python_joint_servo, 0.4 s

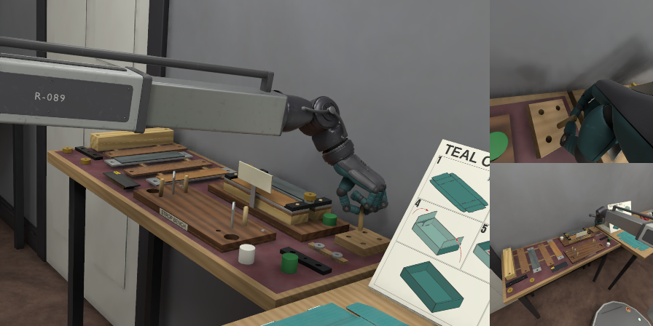R joints -7 84 252 -28 -57 50, 875 39 68, 0 0 -100, 83 -55 0, 0, tips 18 37 104, 19 57 103, 7 32 72, -8 28 66, -17 31 57. Torso joints 665. Base. Camera 149 -1017 527, 38 88 -28, 92 -37 9
arm.servo_j([-0.120, 1.466, 0.252, -0.482, -0.997, 0.872])
arm.gripper.move(0.000)
arm.move_thumb(0.018, 0.037, 0.104)
arm.move_index(0.019, 0.057, 0.103)
arm.move_middle(0.007, 0.032, 0.072)
arm.move_ring(-0.008, 0.028, 0.066)
arm.move_little(-0.017, 0.031, 0.057)
torso.move(0.665)
base.move(0.000, 0.000, 0.000)

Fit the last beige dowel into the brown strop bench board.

arm.servo_j([-0.184, 1.453, 0.161, -0.515, -1.016, 0.946])
arm.move_thumb(0.018, 0.043, 0.100)
arm.move_index(0.020, 0.050, 0.099)
arm.move_middle(0.007, 0.032, 0.071)
arm.move_ring(-0.008, 0.029, 0.063)
arm.move_little(-0.016, 0.030, 0.058)
